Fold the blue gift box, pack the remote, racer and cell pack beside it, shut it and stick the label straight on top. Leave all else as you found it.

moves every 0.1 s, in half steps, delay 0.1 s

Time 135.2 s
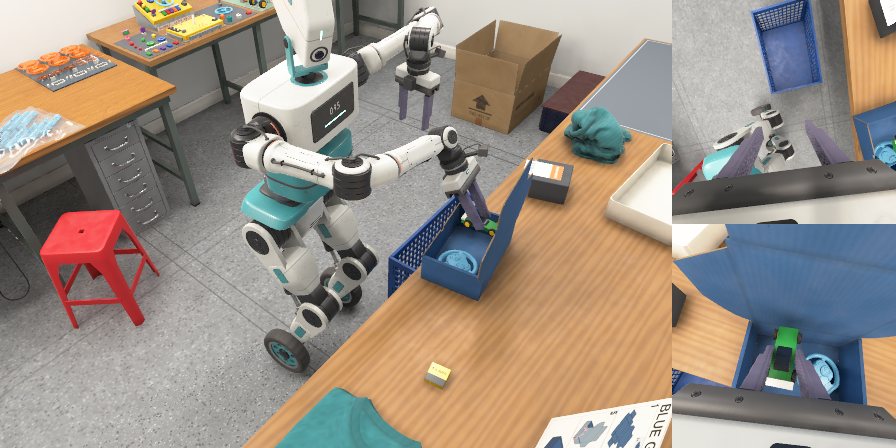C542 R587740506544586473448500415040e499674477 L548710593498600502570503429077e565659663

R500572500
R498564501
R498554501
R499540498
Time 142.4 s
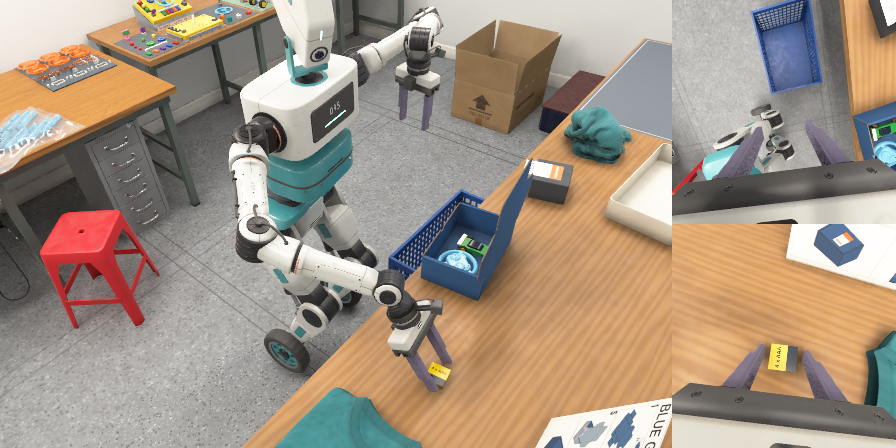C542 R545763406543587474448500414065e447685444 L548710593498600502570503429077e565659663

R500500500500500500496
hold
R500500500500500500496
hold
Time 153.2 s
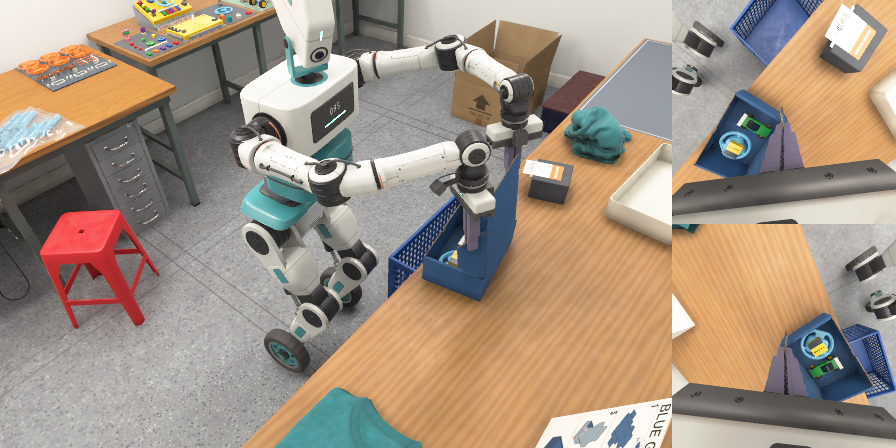C542 R568717463510599493480509598002e487666464 L606717524511599494597491523002e574657599

R495504520504548491500 L481504497490452501500
R497504519504548491500 L480504495489452499500
R497506519505548488500 L480504495487452497500
R497506519504548486500e486500487 L480506495485452498500
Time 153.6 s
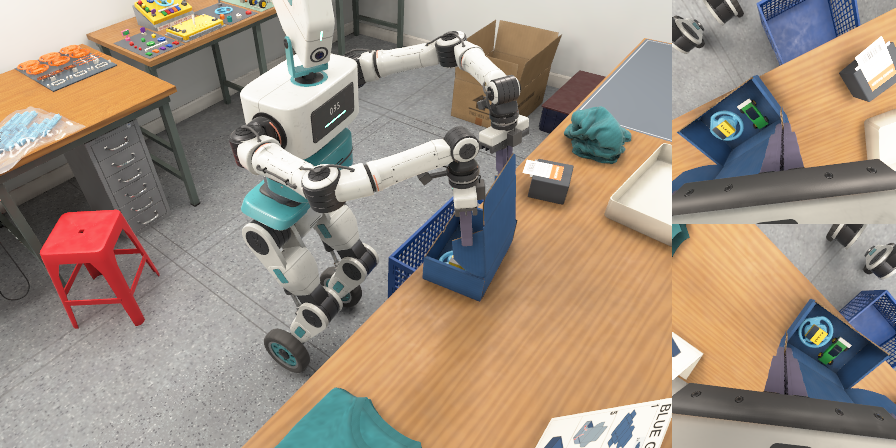C542 R566717467515598491517507598002e484667461 L601718523515598491582493557002e574656602

R495506520504546484500 L479506493485454498500
R493510521501542483500 L480508495484458494500
R491514519498538478500 L479514500480462489500
R483524519489524470500 L475522509477476477500
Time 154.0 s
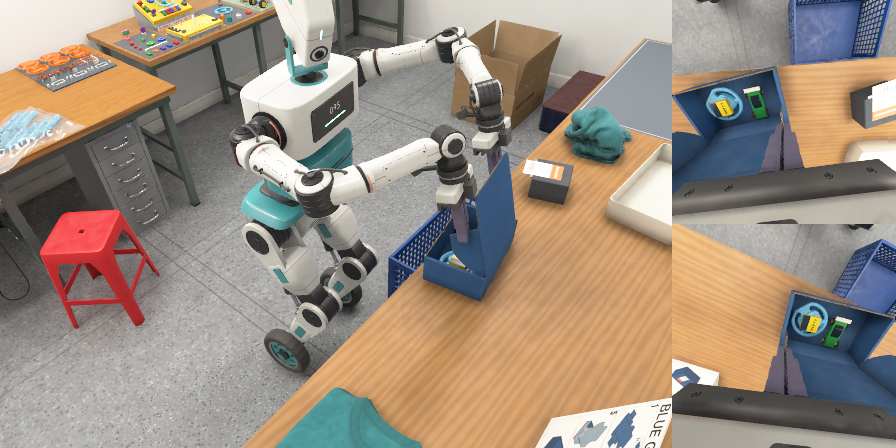C542 R566719471521597487546502589002e480668458 L598719522521597487560498580002e575654607

R472532518482510464500 L472532518476490467500
R467538517477504461500 L469538521475496463500
R471542516477502461500 L472542520475498461500e505512524
R475546513474502459500 L476546519475498461500
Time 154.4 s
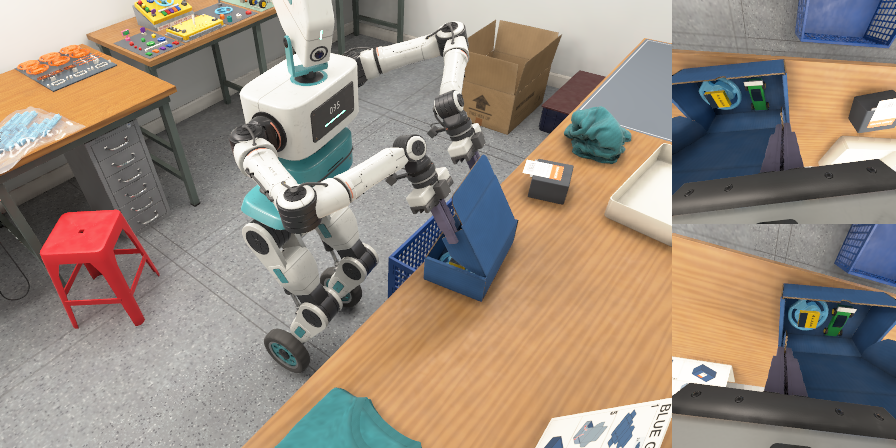C542 R560725476546584471558496582002e469673451 L591725525546584471549503587002e576655616

R478546510475502461500 L480546516475498463500
R485536506481502468500 L486536510479498470500
R493528504487502477500e499532502 L491528507486498479500
R495524505488502480500e521482507 L495524504487500483500
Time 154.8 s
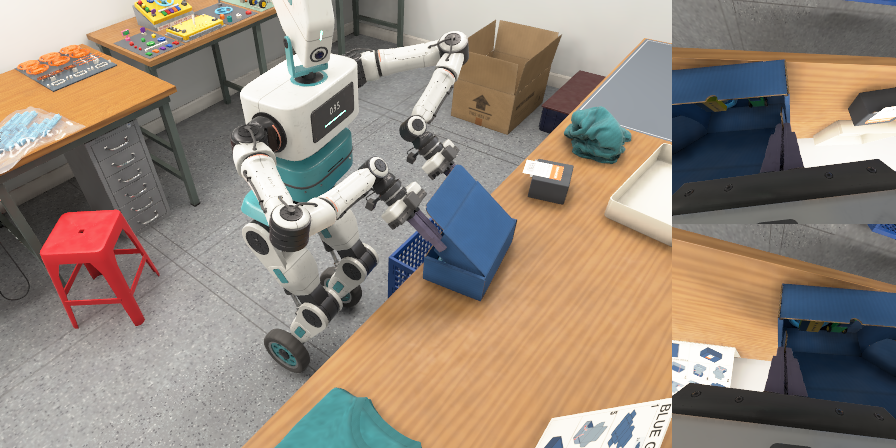C542 R556734479567561458556494582002e465684449 L586734528567561458550505586002e578663614

R496520509491500484500e546428516 L497520503490500486500
R497514505493500490500e558398529 L497514503493500490500
R498506499496500495500e543418527 L496508501496500495500
R497502497e516466514
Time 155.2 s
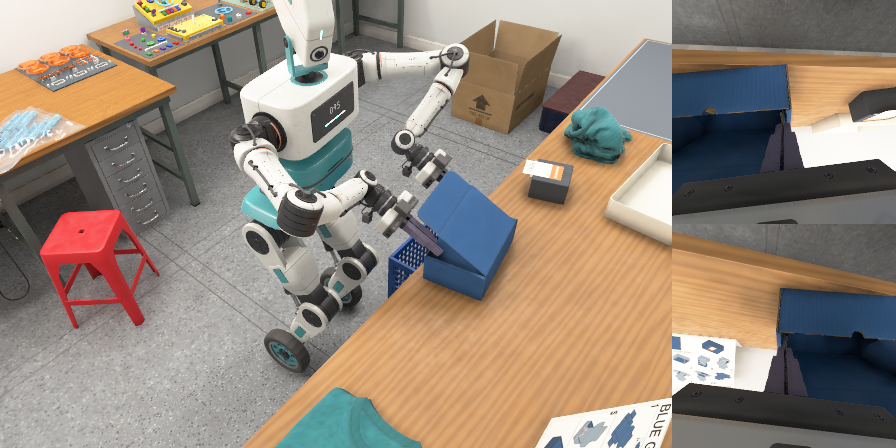C542 R555738480573550454556493583002e472672452 L586738528573550454550506586002e579670611

Re503492503
hold
R501500498500502500516 L500500500500500500516
hold
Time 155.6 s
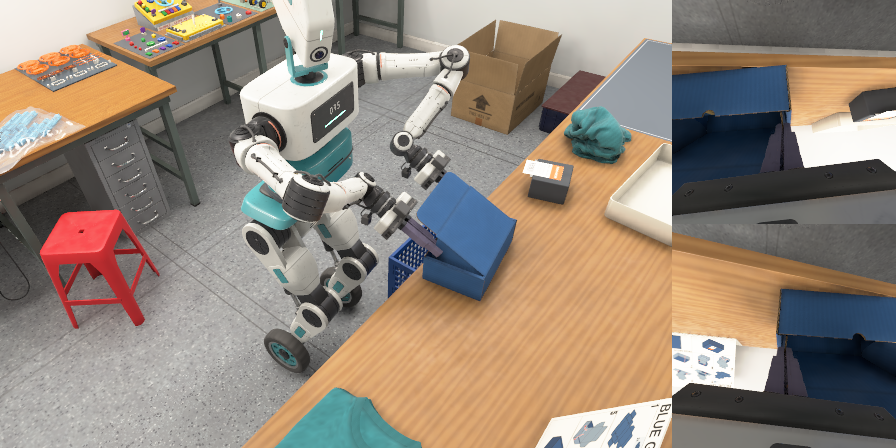C542 R555739480574549454556494583002e475667454 L585739528574549453551506586002e579670610

R499500498499500498500
L500500500498500501500
R500500500
hold
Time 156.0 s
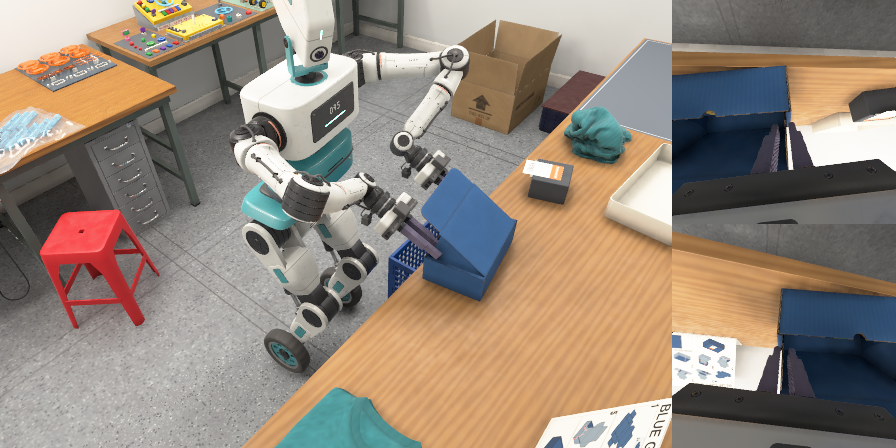C542 R555739480574549454556494583018e474668454 L585739528574549453551506586018e579670610

R501498502
R484488511501500504500 L484488509502500501500
R464474520503498510500 L465474524506502507500e495472505
R451464501506498515500 L477464544510502512500e497458542
